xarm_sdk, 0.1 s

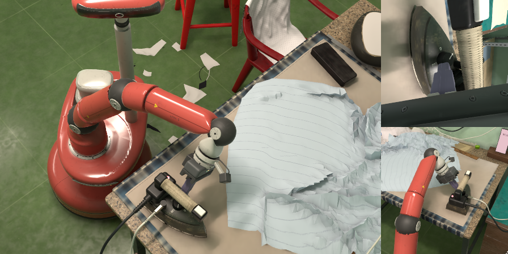R 441 377 860, 50 -41 -76, 59 -49 64, 0. Camera 976 357 2134, -51 2 -86, -4 100 5
arm.set_servo_cartesian([440.9, 377.1, 860.1, 139.9, -0.1, 50.7])
arm.set_gripper_position(0)

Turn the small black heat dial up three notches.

arm.set_servo_cartesian([443.9, 373.7, 855.0, 139.9, -0.1, 50.6])
arm.set_gripper_position(1)
